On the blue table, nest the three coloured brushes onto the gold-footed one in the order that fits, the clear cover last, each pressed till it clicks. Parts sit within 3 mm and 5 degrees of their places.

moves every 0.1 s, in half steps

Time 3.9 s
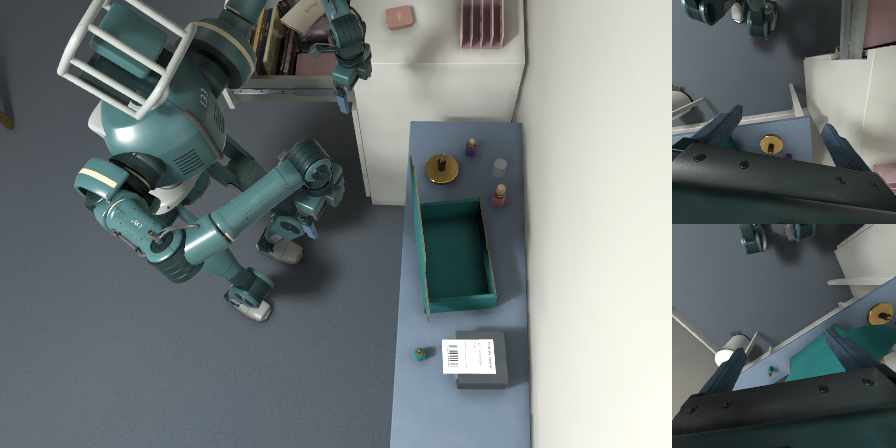C564 R457787395500600499547501588110e394744355 L472807485500600500547500588110e441740553

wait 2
L501500502500498500500
L500498506
L502496512499496498500
L501496516499492498500e487502513
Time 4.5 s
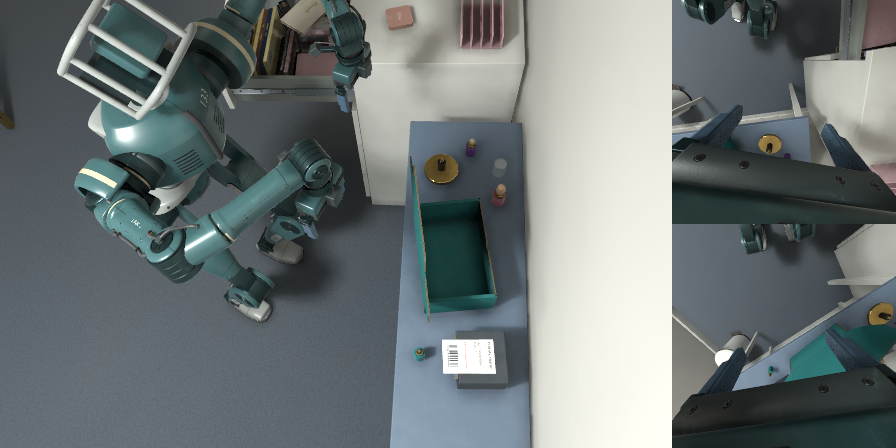C564 R457787395500600500547501588110e394744355 L472807486500600500546500589110e440740555

L500498519498490501500e484502516
L499496521498488501500e483506518
L499496523497488499500e480510521
L498496526497486499500e478512524
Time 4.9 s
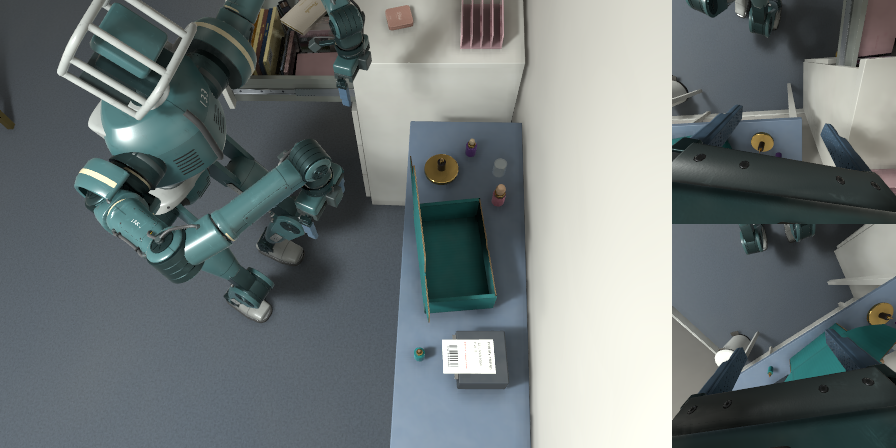C564 R457787395500600500547501588110e394744355 L472806491501600498538501592110e437742558

L498496526496486499500e479518526
L496498527496484499500e478522528
L494502525496484501500e478524528
L490504522494484502500e479528526
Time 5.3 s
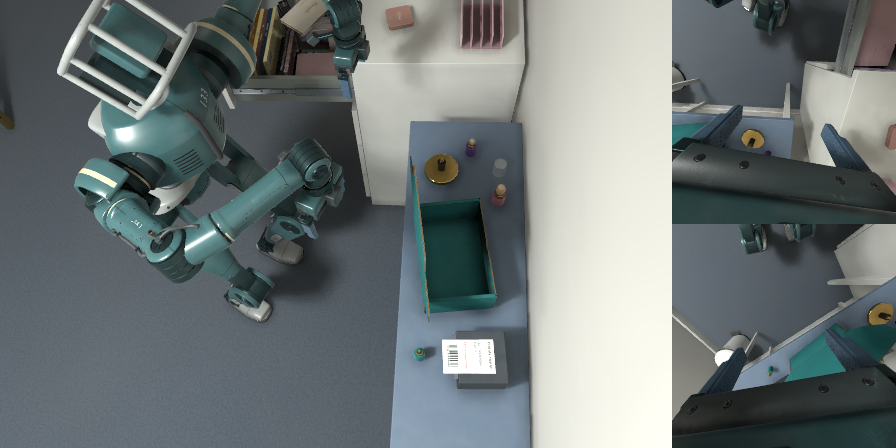C564 R457787395500600500547501588110e394744355 L471805497501600495528504596110e432746564

L489504518492484503500e479532526
L488506515492486503500
L487508511493488504500
L485510505491488505500e490544520
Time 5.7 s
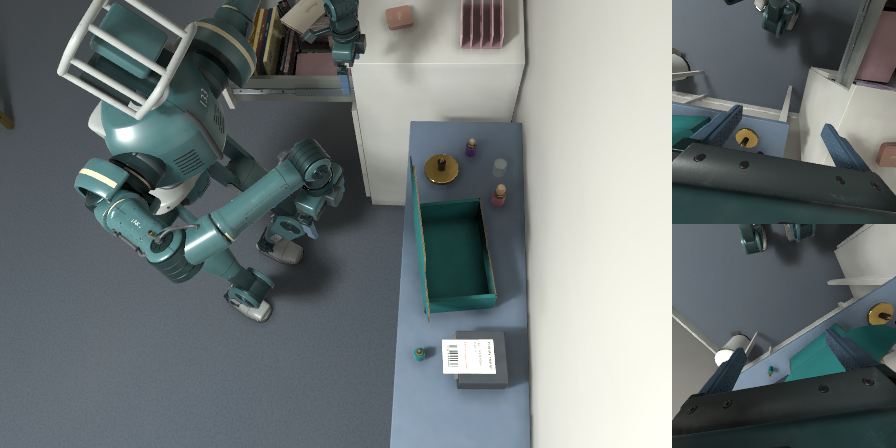C564 R457787395500600500547501588110e394744355 L468807500500599490517510598110e428754569

L485510499491490505500e496552518
L484512490491494505500e502550512
L484512484491496505500e506546506
L483510480493496504500e511546503
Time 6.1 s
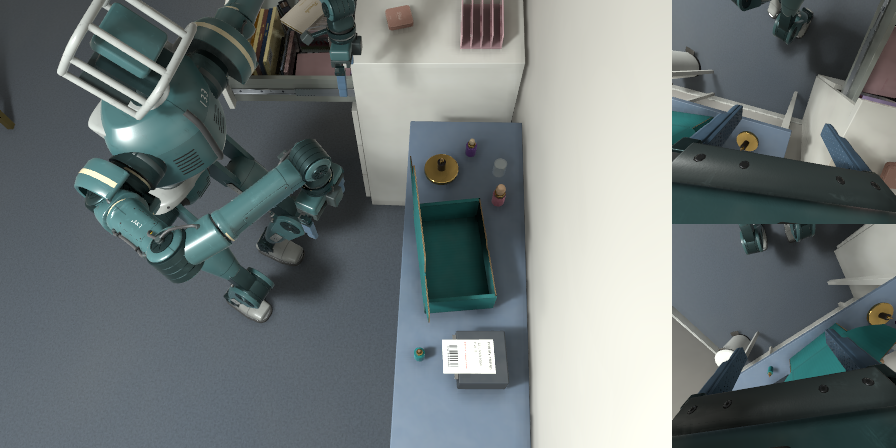C564 R457787395500600500547501588110e394744355 L465809498497598483511518598110e428764572

L484508476493498504500e518544496
L484506471495502504500e522540495
L484504470497504503500e526536489
L483502468498506501500e529532484
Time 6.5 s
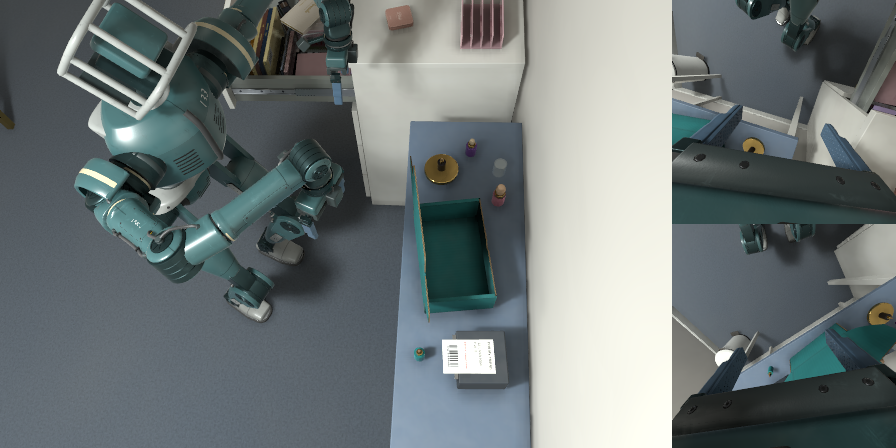C564 R457787395500600499547501588110e394744355 L462810493495598479510522597110e432772570

L485500467498506501500e530530484
L485498467499508498500e537528477
Re498500501 L486496469503508497500e532508477
L486494471505508496500e535496478
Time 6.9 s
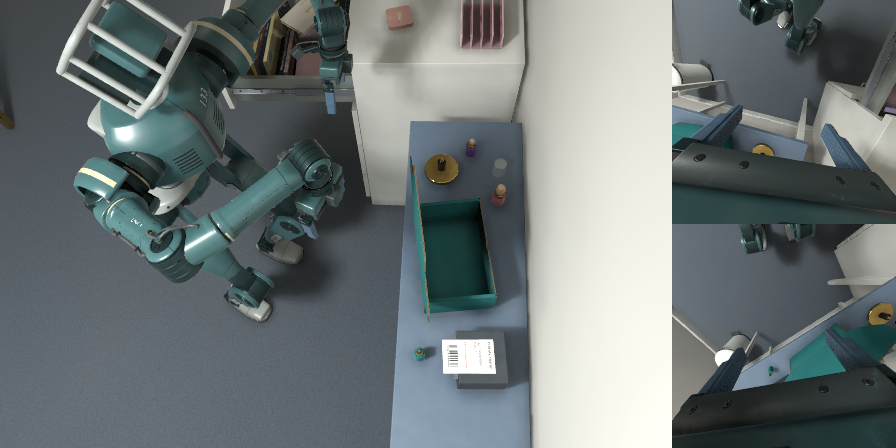C564 R457787395500600499547501588110e394744355 L459810486494598479515522596110e439777566

L486490471506508494500e536490474
Re497496499 L489490474508510491500e533488472
Re498500501 L491492480508508493500e528488476
L492490484508506493500e523486475
